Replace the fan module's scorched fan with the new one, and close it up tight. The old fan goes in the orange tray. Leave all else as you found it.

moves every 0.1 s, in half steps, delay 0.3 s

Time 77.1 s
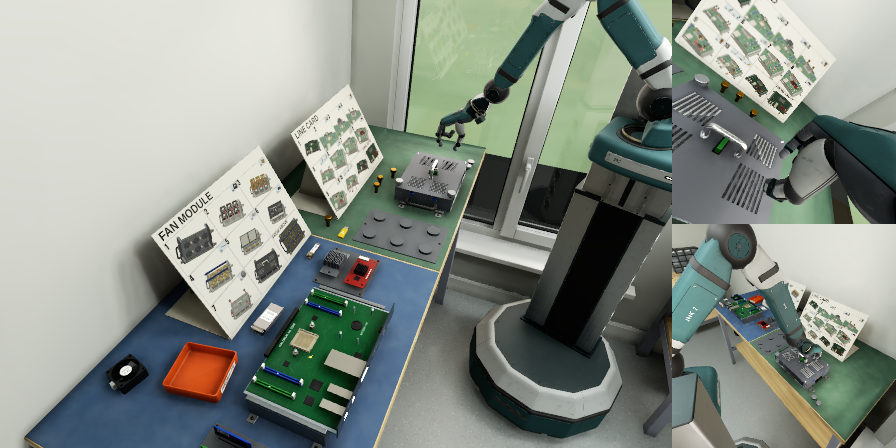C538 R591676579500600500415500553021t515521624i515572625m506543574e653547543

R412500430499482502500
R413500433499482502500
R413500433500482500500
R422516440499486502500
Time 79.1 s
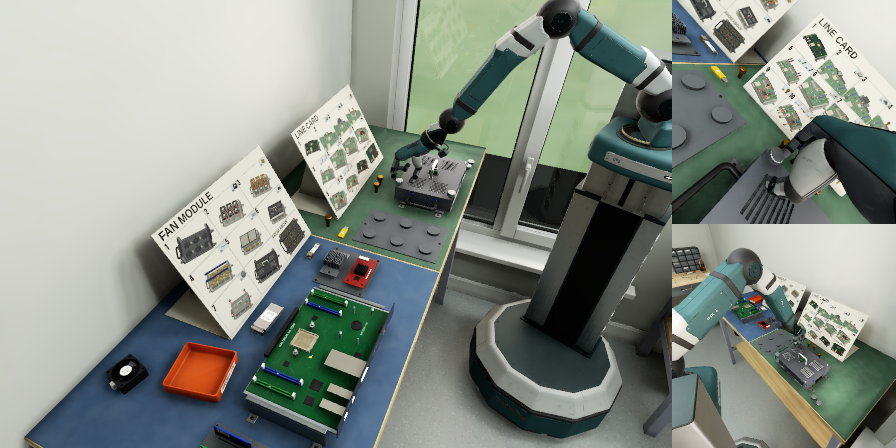C538 R555689551500600500404500527017t516527623i514575626m506543572e633565532

R470502488t499492501i501494499m500500502
R431502513m500499504
R451500523m500499504
R497500521500502500500t500497501m500500502
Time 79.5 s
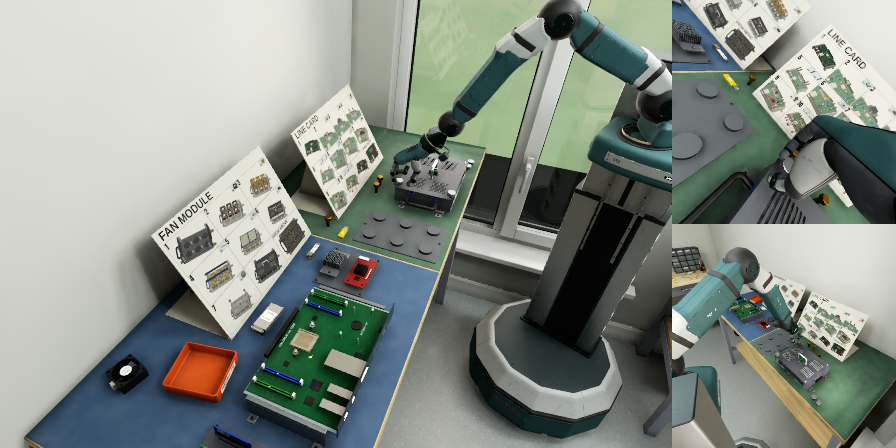C538 R552689545499600500403499524009t516530623i515565625m506543569e632566530

R516498521500504500500i500501500m500501501
R512500526500504500500t494501500m500501501
R499500533500504500500m500501501
R498500532500504500500t492506499
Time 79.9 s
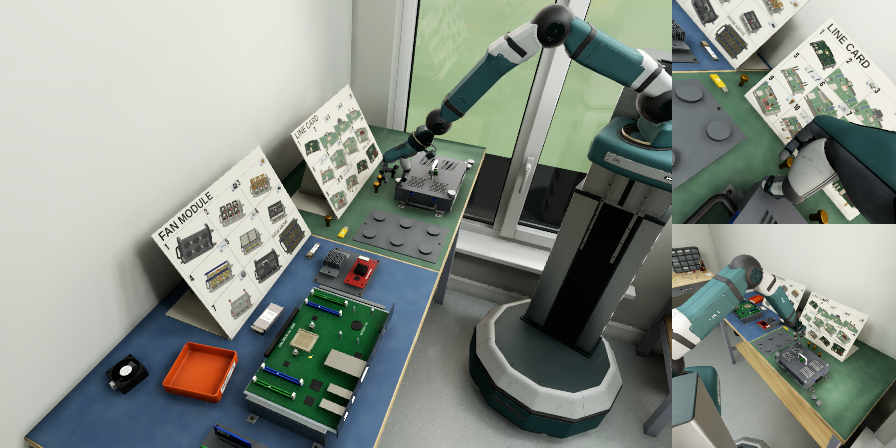C538 R547689549500600500403500526019t522522625i515570625m506543573e631569532

R533500509t491512499
R569500482t495513498
R548498474501498503500t499504499
R504500478500496500500t502499500
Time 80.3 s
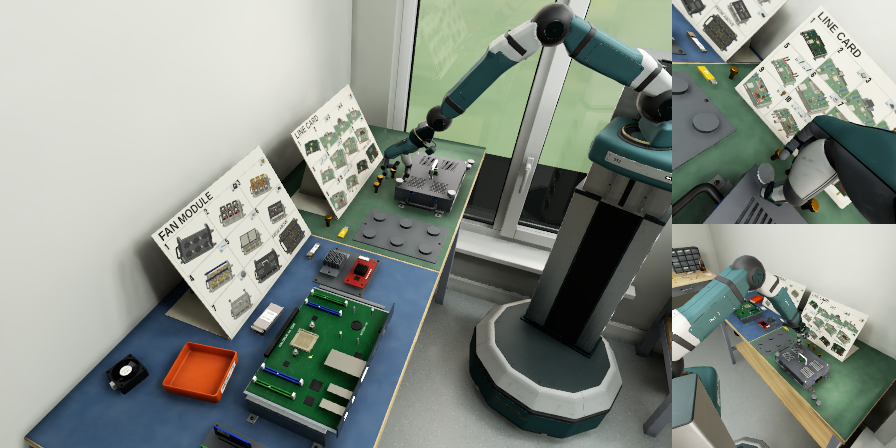C538 R551689555501600500404501529021t514521624i515570625m506543574e632567534

R485502477t503497501
R487502467500494500500i502494500
R501500461500494500500i502493500
R504500469500494500500i502491499
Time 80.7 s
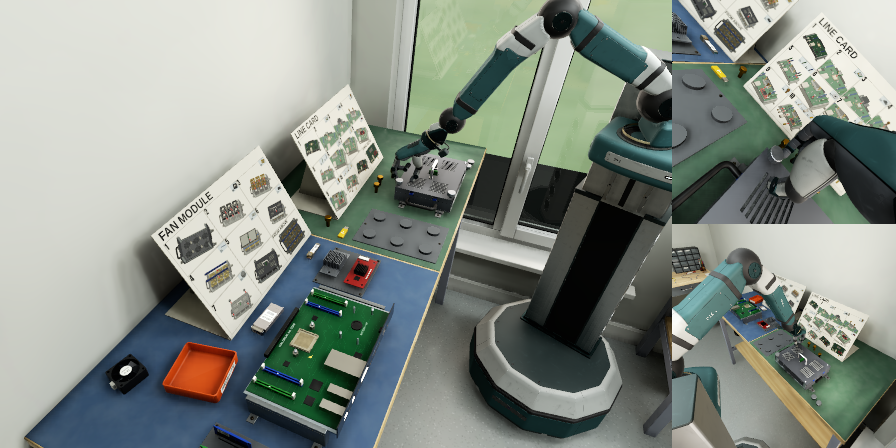C538 R555689551500600499404500528020t514524624i514575626m506543574e633564532

R466502492i501489499
R428502516i500492499
R451500523498502499500i499500500
R498500521500504500500i499503500
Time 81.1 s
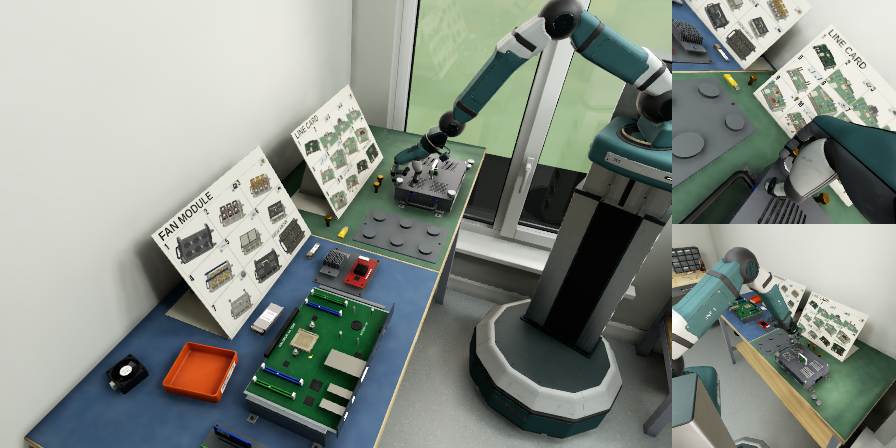C538 R552689545499600500403499524018t515523625i516568625m506543574e632566530

R515496523500504500500i500504500
R511498528500504500500t494502499
R498500532502504501500
R496500531502504501500
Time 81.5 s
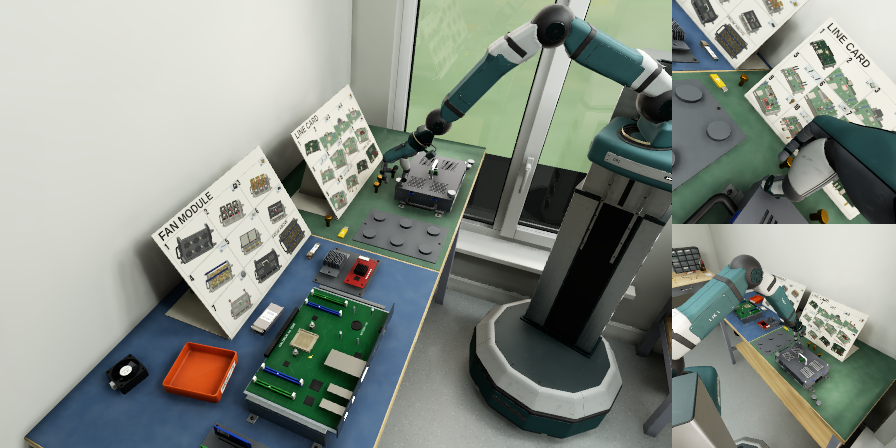C538 R548689550501600500403501526020t522521625i515569625m506544574e631569532

R533498509t492512498
R569498482t495513498
R548498474500498500500t499505500
R504500478500496500500t502499501
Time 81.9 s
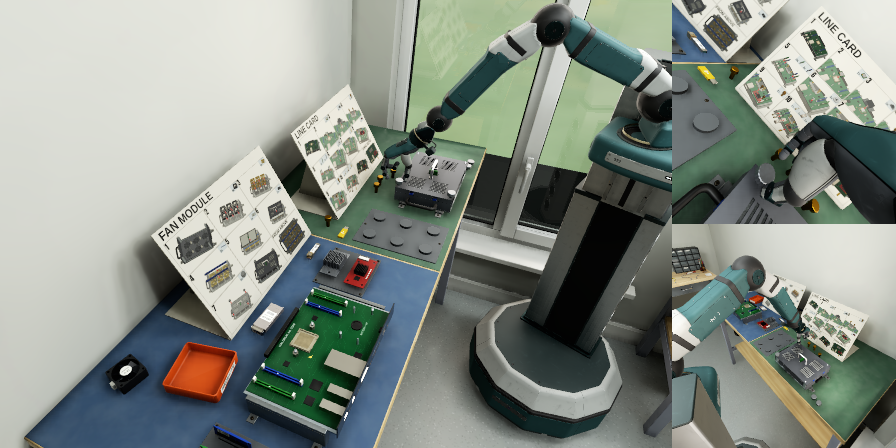C538 R551689555500600500404500529021t514521624i516570625m506544574e632567534

R485504477
R489502468500494500500i501494500
R502500463500494500500i501493500
R504500469501494498500i502490499
